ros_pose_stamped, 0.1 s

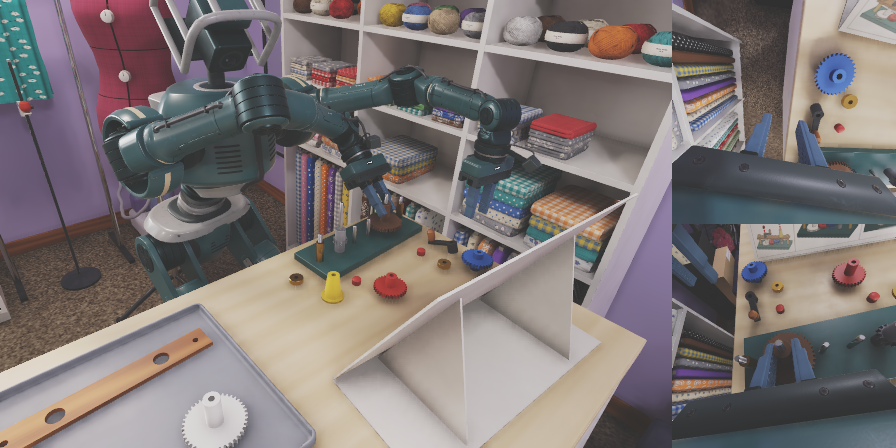R 421 133 67, 71 -10 -70, -13 -99 0, 21. L 590 233 88, 0 -1 -100, -31 -95 1, 35. Base. Camera 843 -605 520, -52 69 -51, 78 62 4
right_pose: {position: {x: 0.4207, y: 0.1326, z: 0.0673}, orientation: {x: 0.921, y: -0.059, z: 0.385, w: 0.028}}
right_gripper: {position: 0.0209}
left_pose: {position: {x: 0.5902, y: 0.2327, z: 0.0879}, orientation: {x: 0.988, y: -0.155, z: 0.001, w: 0.007}}
left_gripper: {position: 0.0348}
base: {forward: 0.0000, left: 0.0000, turn_left: 0.000}

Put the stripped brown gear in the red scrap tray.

right_pose: {position: {x: 0.4207, y: 0.1326, z: 0.1013}, orientation: {x: 0.920, y: -0.059, z: 0.385, w: 0.028}}
right_gripper: {position: 0.0008}
left_pose: {position: {x: 0.5901, y: 0.2327, z: 0.0880}, orientation: {x: 0.988, y: -0.155, z: 0.001, w: 0.007}}
